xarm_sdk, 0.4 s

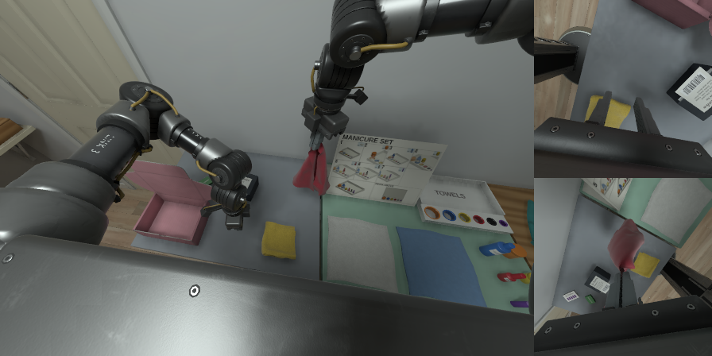R 504 -75 410, 0 0 -100, -79 -61 0, 2. L 334 140 159, 0 -1 -100, 99 14 0, 40. Base. Head 8 56. Camera 121 11 783, 55 8 -83, 14 -99 0
right.set_servo_cartesian([503.7, -74.6, 410.1, 180.0, 0.2, -52.4])
right.set_gripper_position(14)
left.set_servo_cartesian([334.4, 140.5, 159.0, -179.9, 0.3, 98.2])
left.set_gripper_position(307)
base.move(0.0, 0.0, 0.0)
head.move(8.1, 56.1)

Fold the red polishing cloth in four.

right.set_servo_cartesian([503.3, -75.1, 410.3, 180.0, 0.2, -52.4])
right.set_gripper_position(0)
left.set_servo_cartesian([334.0, 140.1, 159.2, -179.9, 0.3, 98.2])
head.move(8.0, 56.1)
